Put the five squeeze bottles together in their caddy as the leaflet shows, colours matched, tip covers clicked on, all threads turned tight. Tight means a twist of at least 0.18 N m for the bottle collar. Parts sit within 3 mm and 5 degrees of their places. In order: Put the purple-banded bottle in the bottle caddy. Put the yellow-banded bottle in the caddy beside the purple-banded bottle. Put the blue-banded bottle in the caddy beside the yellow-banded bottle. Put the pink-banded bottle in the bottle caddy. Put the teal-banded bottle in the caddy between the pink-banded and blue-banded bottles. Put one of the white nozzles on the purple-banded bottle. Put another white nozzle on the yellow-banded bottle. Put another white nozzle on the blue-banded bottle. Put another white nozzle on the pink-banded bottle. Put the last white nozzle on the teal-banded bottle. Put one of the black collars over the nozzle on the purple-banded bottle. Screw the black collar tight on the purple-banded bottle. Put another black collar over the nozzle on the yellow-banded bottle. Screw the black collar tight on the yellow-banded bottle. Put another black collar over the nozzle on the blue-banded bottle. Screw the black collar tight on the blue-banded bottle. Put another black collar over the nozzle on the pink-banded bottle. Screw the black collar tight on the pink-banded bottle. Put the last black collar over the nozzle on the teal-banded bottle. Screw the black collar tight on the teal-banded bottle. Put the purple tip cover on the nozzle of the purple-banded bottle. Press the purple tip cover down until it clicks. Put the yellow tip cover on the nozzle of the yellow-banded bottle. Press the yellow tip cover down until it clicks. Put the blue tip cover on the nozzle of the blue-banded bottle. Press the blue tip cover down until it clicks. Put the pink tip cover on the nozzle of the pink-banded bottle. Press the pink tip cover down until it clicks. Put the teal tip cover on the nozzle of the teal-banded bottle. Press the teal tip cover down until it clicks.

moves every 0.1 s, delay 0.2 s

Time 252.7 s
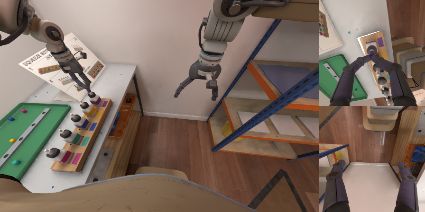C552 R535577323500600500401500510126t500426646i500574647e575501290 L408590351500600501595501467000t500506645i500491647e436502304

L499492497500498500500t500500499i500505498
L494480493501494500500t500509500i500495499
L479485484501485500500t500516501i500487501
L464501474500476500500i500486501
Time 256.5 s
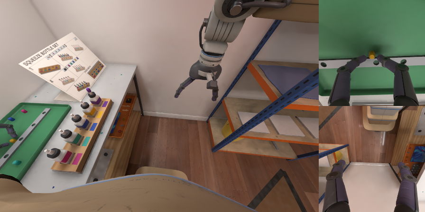C552 R536577323500600500401500510126t500426646i500574647e577502289 L320627297501600499506501600019t500517646i500481647e369530278

Lt500495500i500505500
Lt500499499i500502499
Lt500496498i500508497
L502496499t500491496i500514494
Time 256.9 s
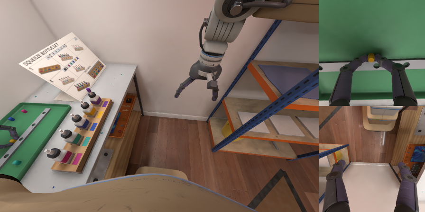C552 R536577323500600500401500511126t500426646i500574647e577502289 L320629297501600499506501600013t500514647i500484647e369531278

L503485499t500489495i500517493
L508474501t500489495i500515493
L525470508i500516493e519464516
L542471515
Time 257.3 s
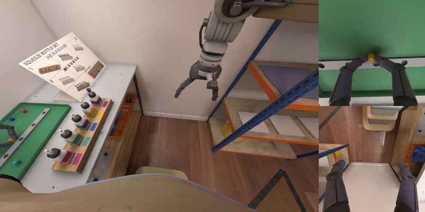C552 R536577323500600500401500511126t500426646i500574647e577502289 L321624297500600500506500600011t500513646i500486646e371526279

L552473518
L555476520
L556477520
L556478520499501499500
